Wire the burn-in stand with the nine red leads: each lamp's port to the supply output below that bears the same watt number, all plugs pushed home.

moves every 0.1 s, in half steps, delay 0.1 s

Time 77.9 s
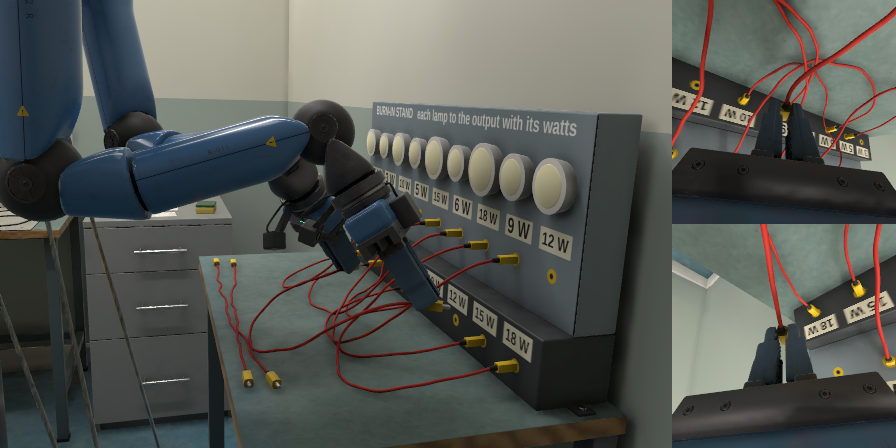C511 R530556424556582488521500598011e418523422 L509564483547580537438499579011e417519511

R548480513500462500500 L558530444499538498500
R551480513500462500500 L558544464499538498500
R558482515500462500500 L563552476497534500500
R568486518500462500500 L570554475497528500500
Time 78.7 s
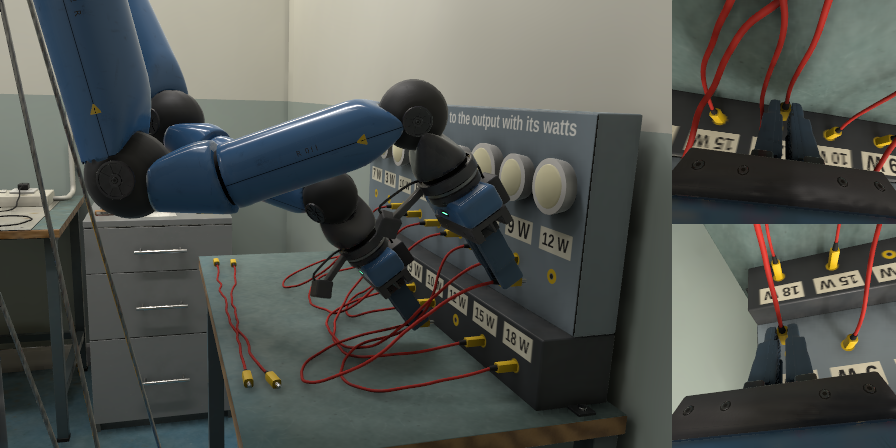C511 R554551430555582516472500596011e443521422 L533579466557580516474500596011e435510500

R498496501 L498498501
hold
hold
hold
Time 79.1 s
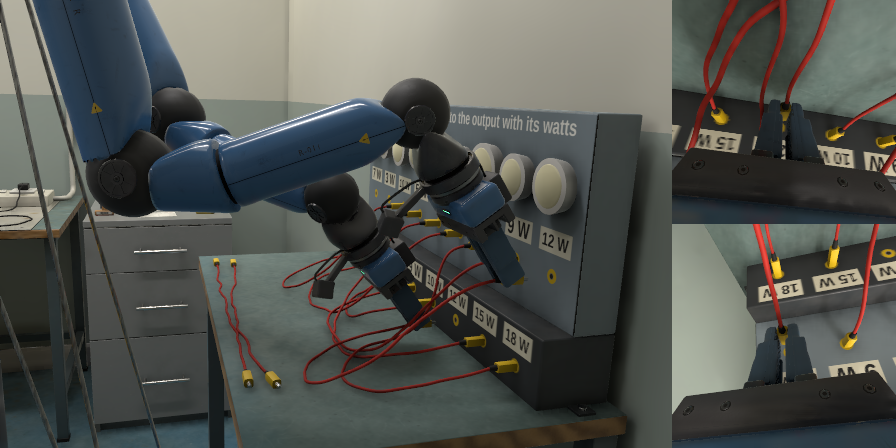C511 R554550430555582516472500596011e444521422 L533579466557580516473500596011e436509500

R521498507500498500500 L521498507498502501500
R538496513502498499500 L540496515
R538496513 L541496513
R530498509 L530500509500500503500
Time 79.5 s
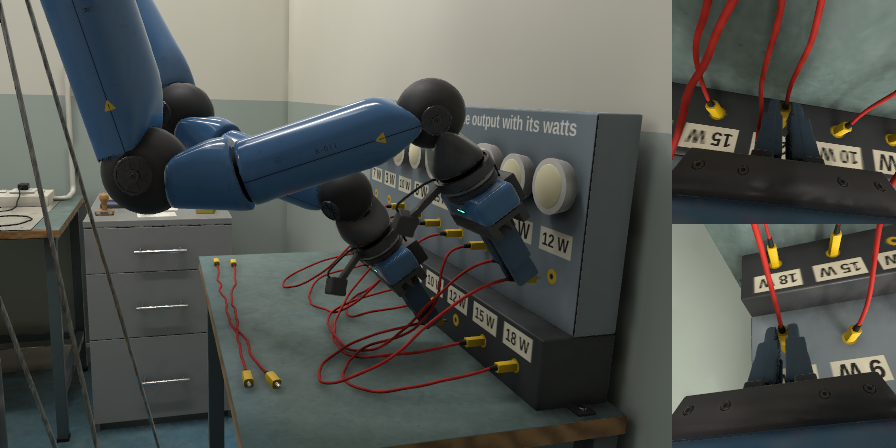C511 R559550431555582517471500596011e448520422 L539578468557581515474500597011e440507499

R523498507 L523500507
R519498505 L519498505
R522498505 L523496507500500497500
R526500507 L528498506
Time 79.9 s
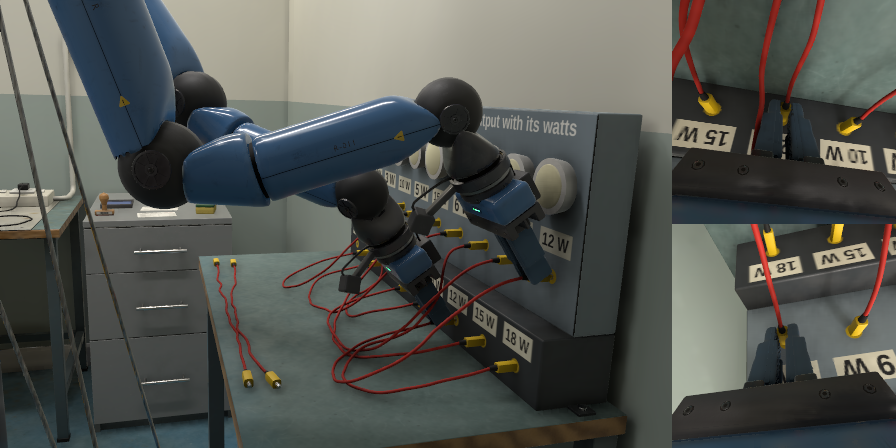C511 R563550432554582517471499596011e453518423 L542579469555582515474500597011e445502498

R523500507 L526498507
hold
L517498505
hold
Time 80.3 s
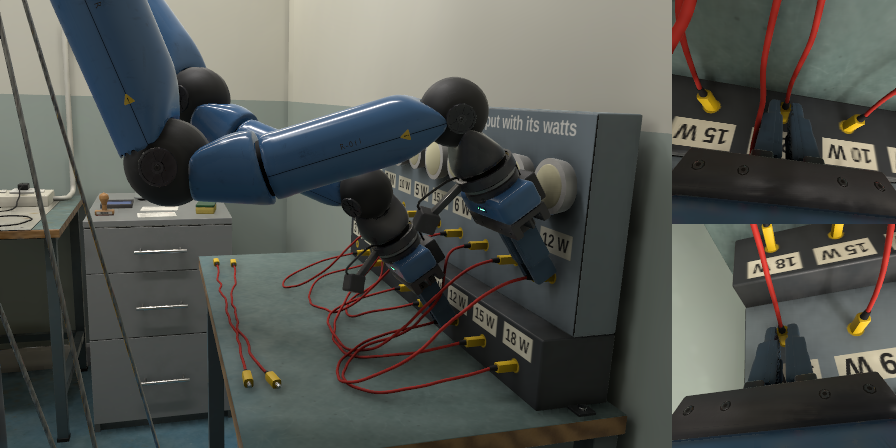C511 R564550433554582516472500596011e455517423 L543579469555582515474500597011e447501498

hold
R508500501 L510500503499500498500
R503500500500498500510 L503500500500500500510
R501500502 L501500502
hold
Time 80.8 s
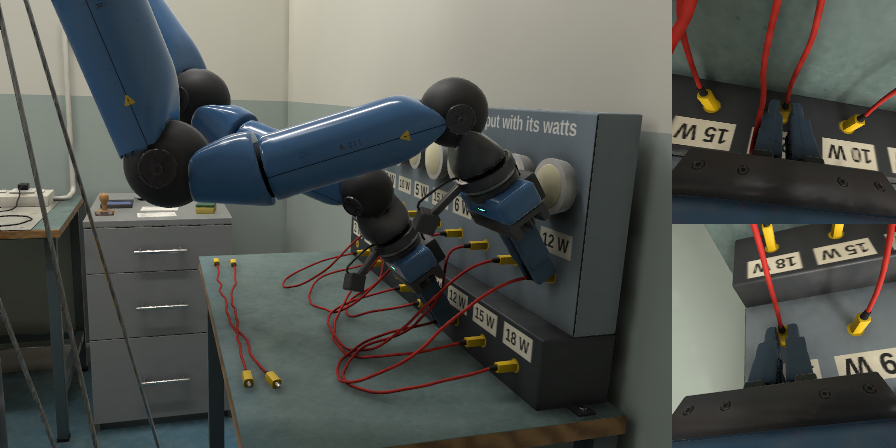C511 R564550433554583517471500596011e455518423 L543578469554583514474500597011e447501498

hold
L502500503
hold
R496496498 L496496498
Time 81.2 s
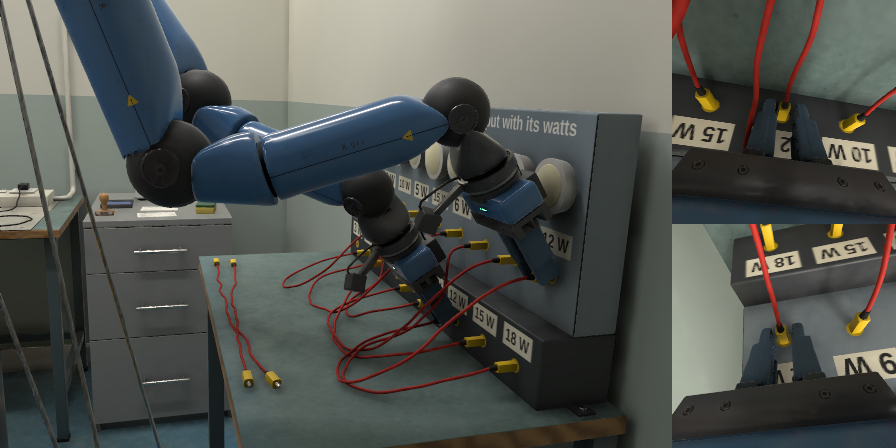C511 R565550433554582517471500596021e455518423 L544579470555582515474500597021e447502498

R482480494 L481474495
R467464490 L464452490
R449466487500502500500 L450444489
R439476484 L442442485
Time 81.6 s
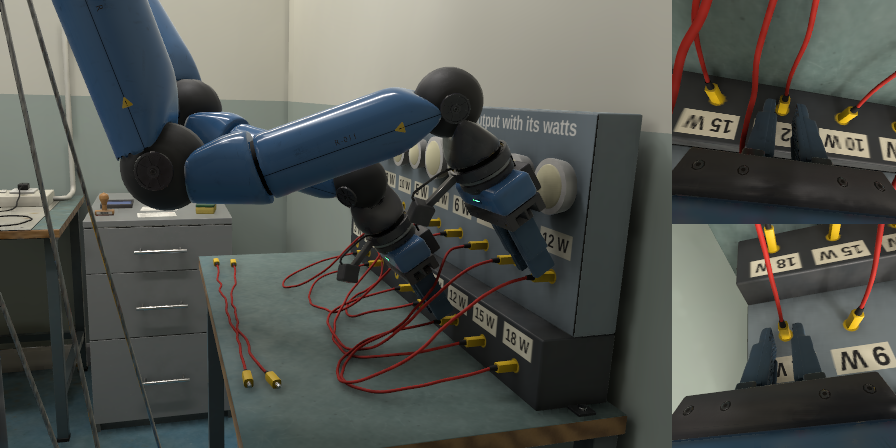C511 R561546432554582517471500596021e452519423 L540573469555582515474500597021e441506500

R432486482500504500500 L435440483500500500500
R428494483500506500500 L429440482
R423504487500512500500 L424454504500498500500
R421510491500520500500 L421470532500494500500
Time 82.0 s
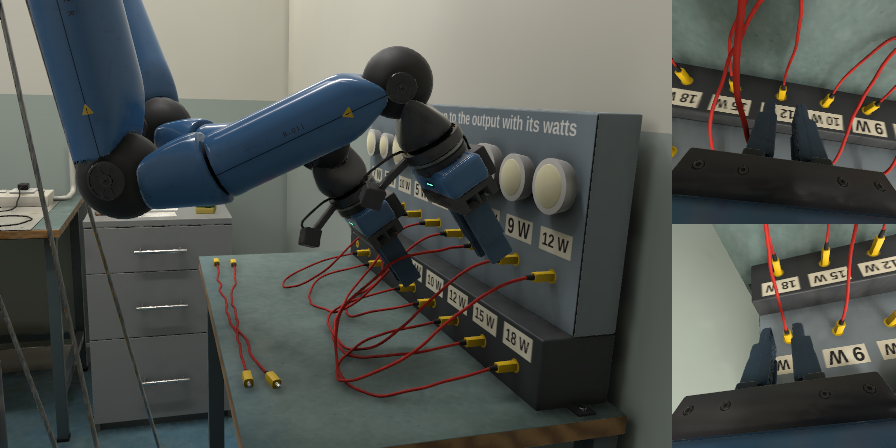C511 R546542428555582515474500597021e439522422 L526560465555582514475500597021e429513503

R432516501500528500500 L424490562500490500500
R444520506500532500500 L433502583501488502500
R449522510500532500500 L440508591501482502500
R452522510500532500500 L441510590500478500500
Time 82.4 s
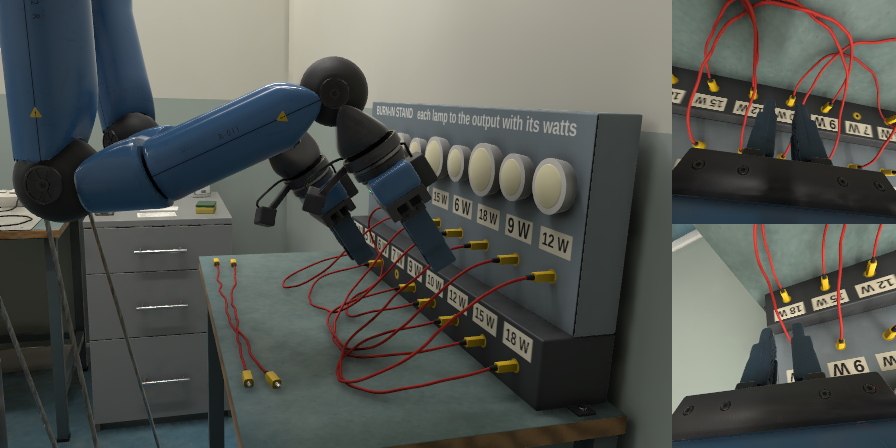C511 R531546427557582504493499600021e422523423 L510557477554582517469501595021e414520513

R452522507500532500500 L443510589502472499500
R451522506500530500500 L443508586503466500500
R451522506500530500500 L445508582501462502500
R452522507500532500500 L447508581500462500500
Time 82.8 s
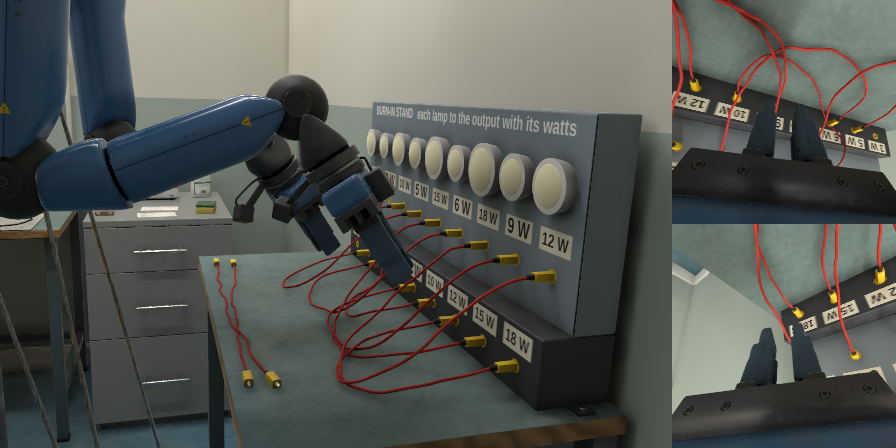C511 R520550429557582490517500598021e411522420 L497559496550582528450500587021e402522523

R453522509500532500500 L448508579502462499500
R451524509500532500500 L448508579502460499500
R451524509500532500500 L450508578503462500500
R451522509500532500500 L448508577501462502500
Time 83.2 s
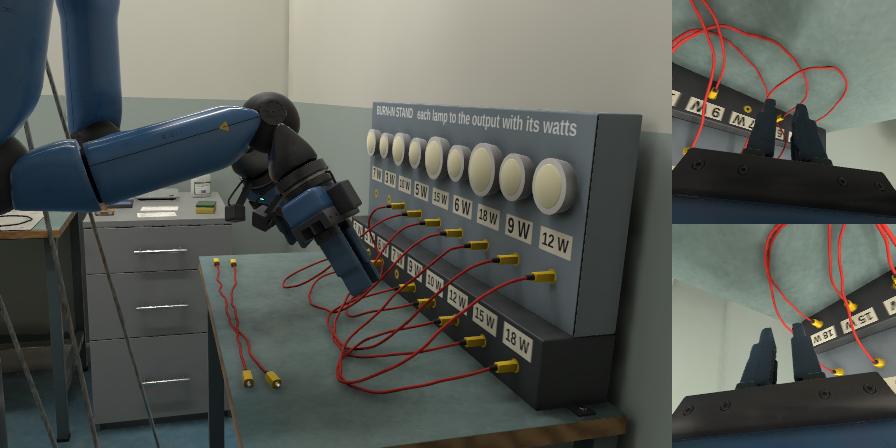C511 R510555431553582477541500591021e405520415 L486560514540582541427501569021e393523528

R452522507500532500500 L447508578500462500500
R452522507500532500500 L448506579502462499500
R452522507500532500500 L448506579503462500500
R452524510500532500500 L448506577501462502500
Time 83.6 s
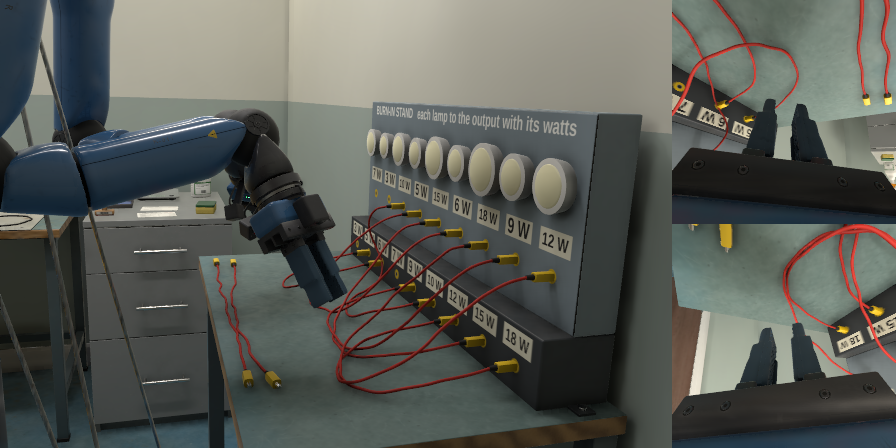C511 R499560432546581465561500579021e405520410 L474562531526582551411501545021e385522531

R453524509500532500500 L448508577500462500500
R453524509500532500500 L447510575502462499500
R455526510501532502500 L445512569503462500500
R455526510500532503500 L442518562503462500500
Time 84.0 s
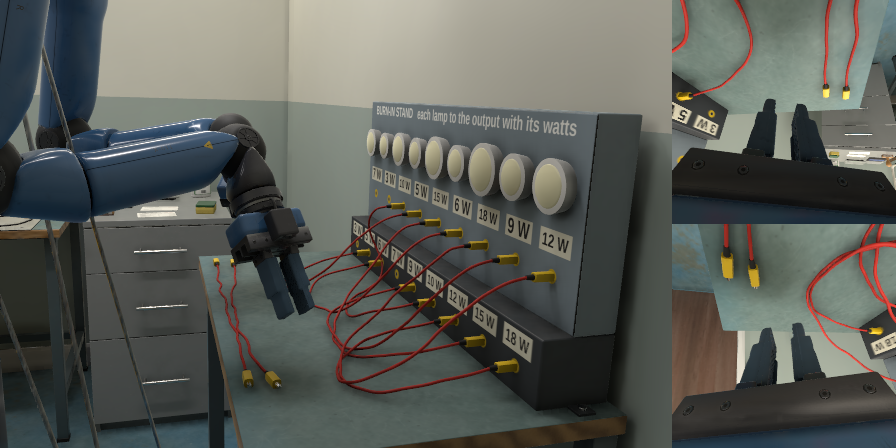C511 R488566434537581454579499562021e408520407 L462564548511582557402501517021e378521530

R455528510498532501500 L437530550501462502500
R456530512500532500500 L435538537500464500500
R457530511500532500500 L434542527500466500500
R459526510501530502500 L439540520503470500500
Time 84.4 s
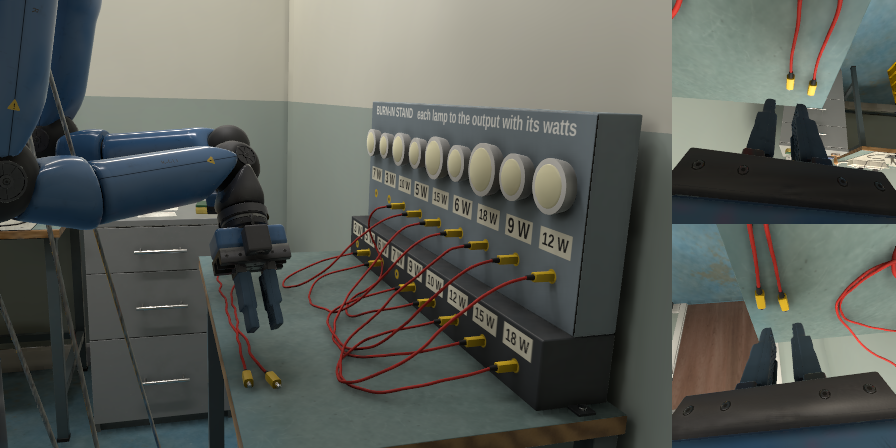C511 R479572437524581446591500541021e412521408 L449570559494581558401500489021e372520527

R474516506501518502500 L462526510501482502500
L487508503500494500500
hold
R501498502500500500500
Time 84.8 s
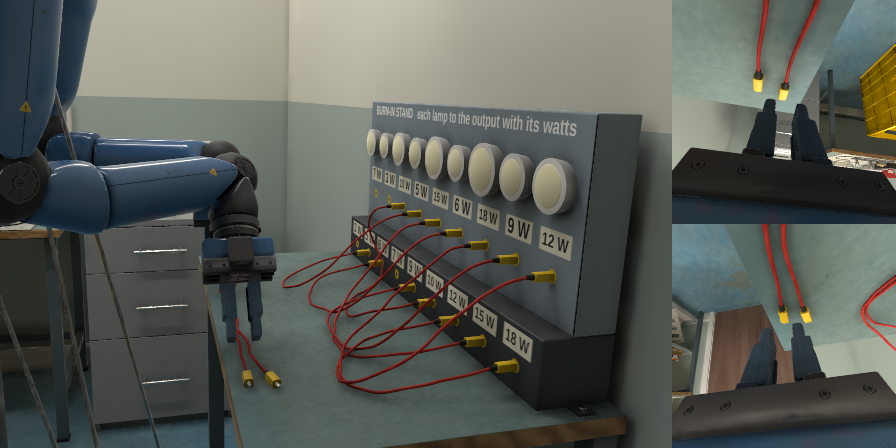C511 R473576438516581443596500527021e414521409 L440576562485581557403500474021e369519526

hold
R502502499 L501502502
R503516490500502500500 L499514508
R504528482 L496526518
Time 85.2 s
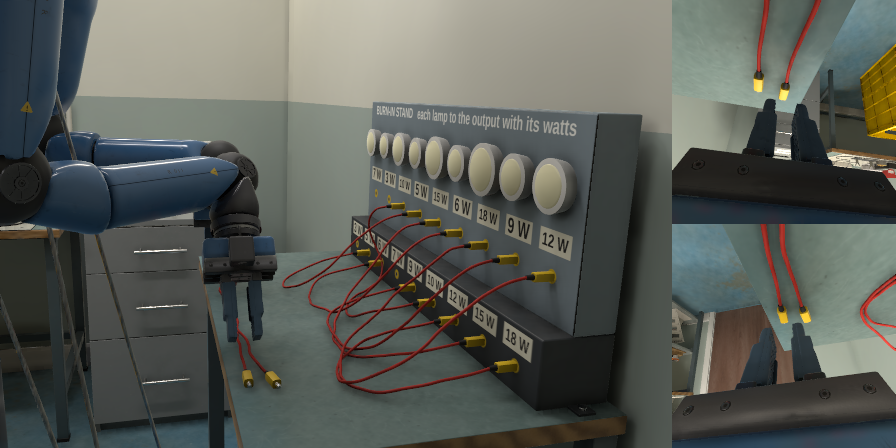C511 R473576438516581443596500527021e414521409 L440576562485581557403500474021e369519526

R505532481501502502500 L495530519
R505532483 L495530517
R504530486 L497528512501500502500
R503524490 L497524510
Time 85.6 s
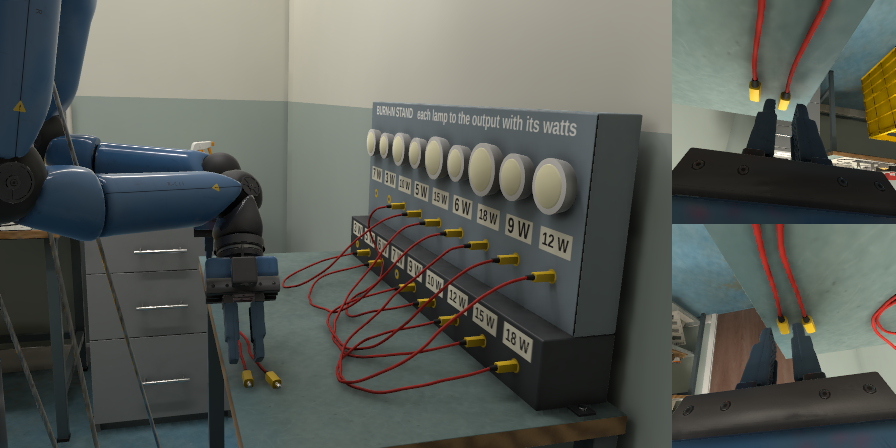C511 R474582434515581443597500526021e412521409 L439582566485581557403500474021e370519524

R501514494 L499514506
hold
hold
R500500500500500500479 L499500498500500500479
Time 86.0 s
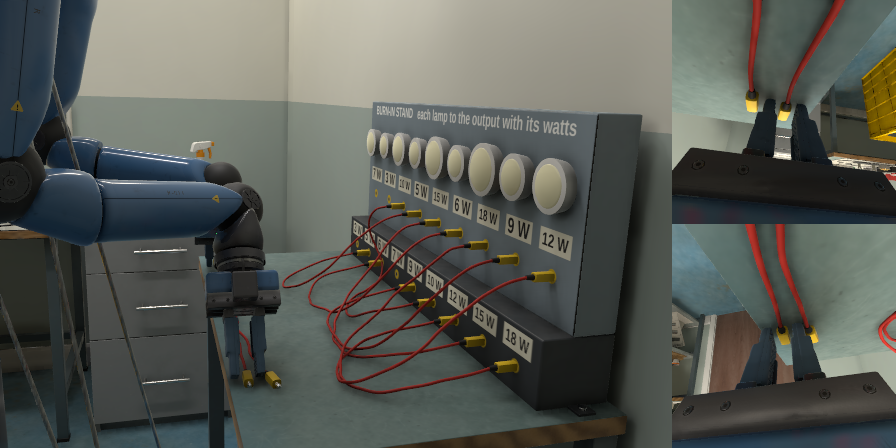C511 R474586433515581443597500526021e412521410 L439586567484581557403500474021e371519523

hold
hold
hold
hold
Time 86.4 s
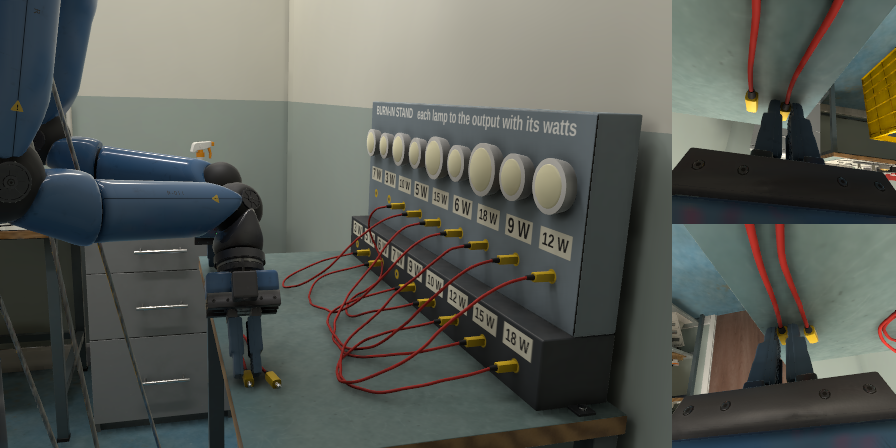C511 R474586433515581443597500526011e412521410 L439586567484581557403500474011e371519523

hold
R500496500 L500496500
R500474503 L500474497
R499454506 L502454493
R498466504 L502464496
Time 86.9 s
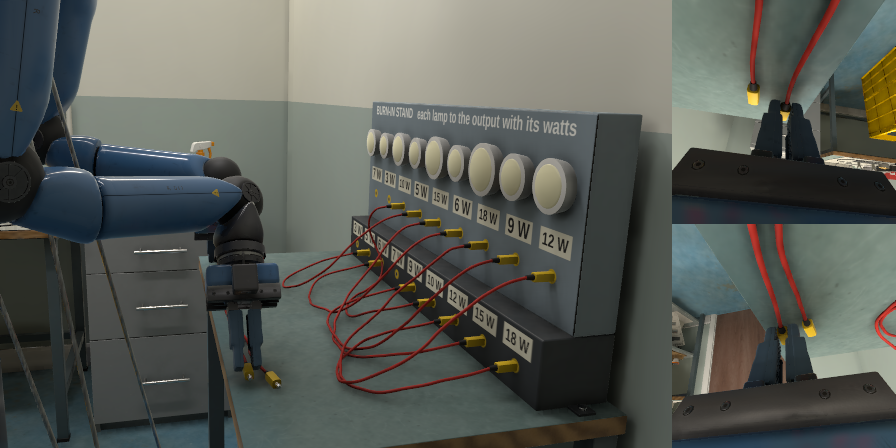C511 R474582433515581444597500526011e412521409 L439582567485581557403500474011e370519523

hold
hold
hold
R527474524500486497500 L515486503500512497500
R554448549502472496500 L529470508500526497500
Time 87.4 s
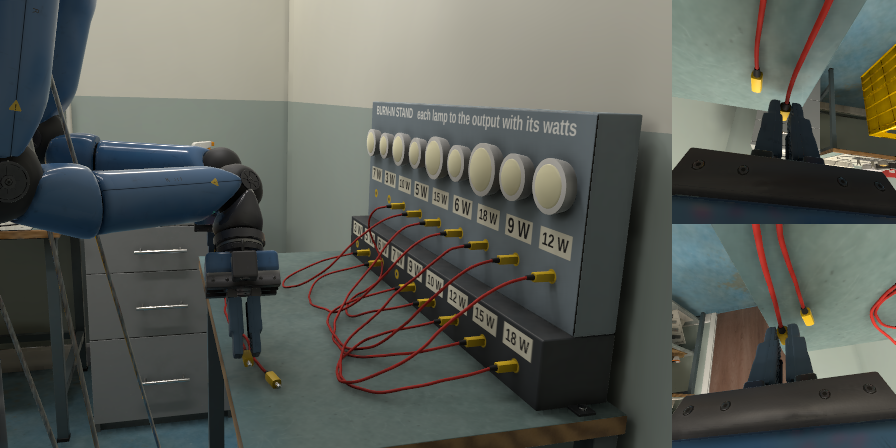C511 R474579434515581443597500526011e412521409 L439579567484581557403500474011e370519524

R558444564500466497500 L533466510500532497500
R552450571500466497500 L532468511500530497500
R540460583502466496500 L533470512501530494500
R529470592502466496500 L536470513501532494500
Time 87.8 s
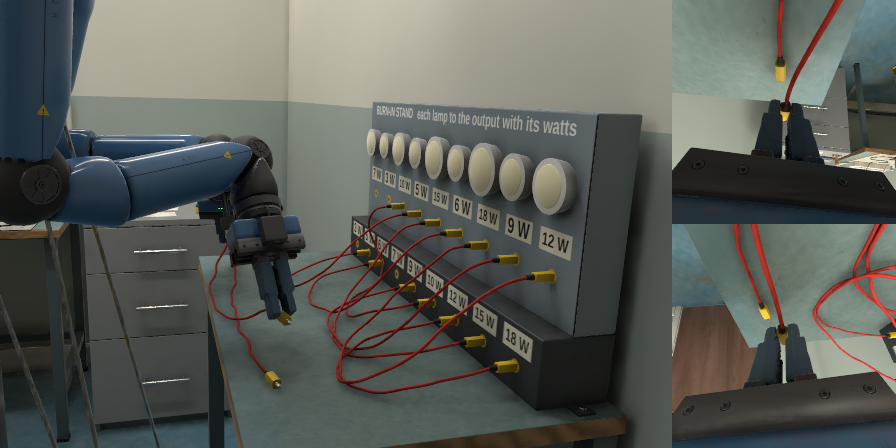C511 R486568447529581449588498548011e418522415 L446572568498581559400502495011e368518523

R520476596503466498500 L536472510500532497500
R516480600503466498500 L537476511500530497500
R516482600503466498500 L540478512499530496500
R517482602505466496500 L541480513499530496500
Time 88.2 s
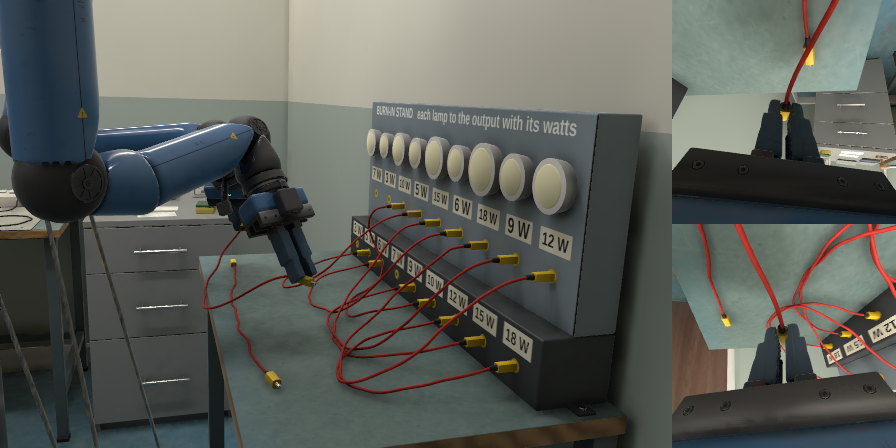C511 R491563468543581460573495569011e425523423 L454566571515581557402505519011e367518521

R517482602506466498500 L543484512499530496500
R514482598504466499500 L543488512499530496500
R514482598504466499500 L543490512498530497500
R516482600504468499500 L543494512498532497500
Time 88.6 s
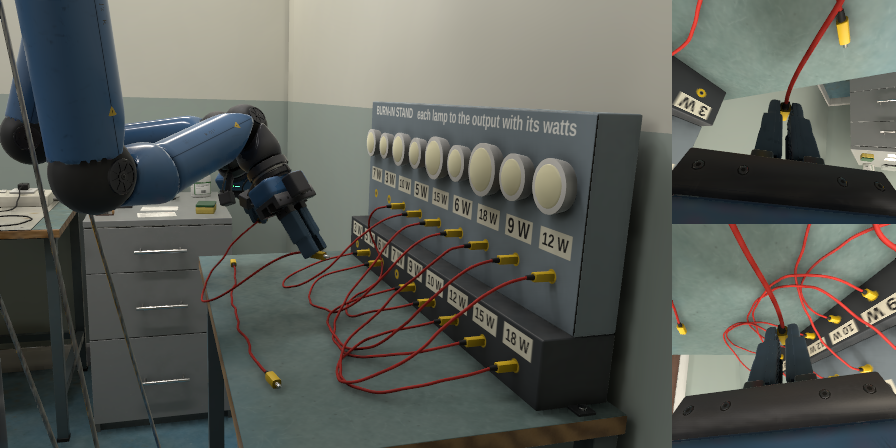C511 R494559490553581475553492585011e429522433 L463563574530580551409508541011e370519518

R516484600504468499500 L544498514499532496500
R514486601504466499500 L544502514499530496500
R514488601504466499500 L544506514499530498500
R514488601504466499500 L543508512499530498500
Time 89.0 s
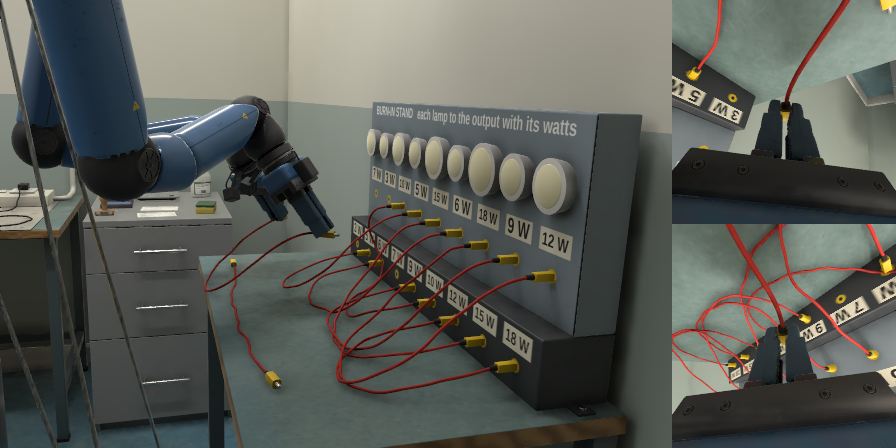C511 R497555512558581491530489595011e433520445 L473562577543580542421511561011e376520517

R516490600504466499500 L543510512498530497500
R516490600504466499500 L543514512496532498500
R516490600506466501500 L544518514496532498500
R517490602506466501500 L544522514498530497500
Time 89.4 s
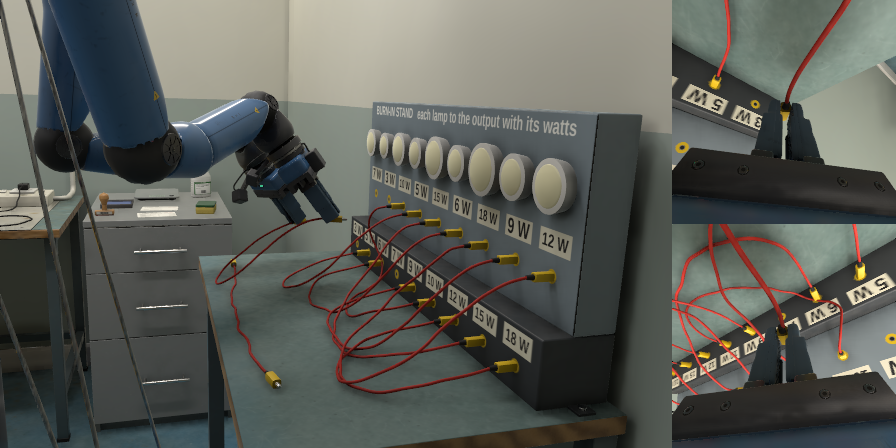C511 R501553535559580508505487599011e437516456 L482565580552580529438513577011e385522520

R520490599506468501500 L544526514498530497500
R525490595504470502500 L544532514496530498500
R542492585503476500500 L544540514497530500500
R555494569503484500500 L543544512497530500500
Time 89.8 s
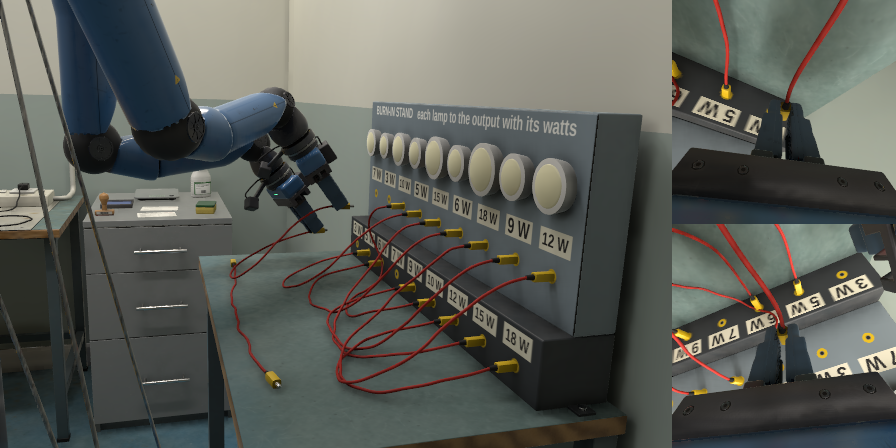C511 R505551557555580524481484597011e443508469 L492571583559580514458516589011e395523526

R548498544503492500500 L532532508499522498500
R533500519 L519518505499512498500
R514500504501498502500
L499500498500502500500
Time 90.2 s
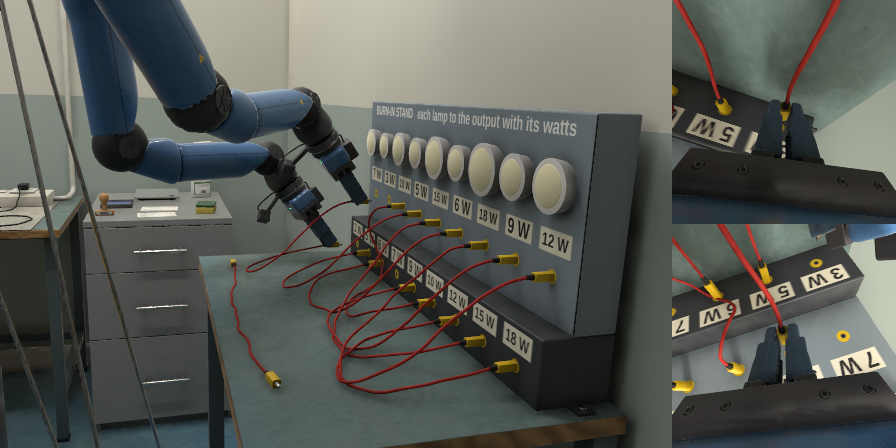C511 R515551568553580529474483595011e450500478 L500579585561579502473518595011e403522533

R499498496
L500498500
hold
hold
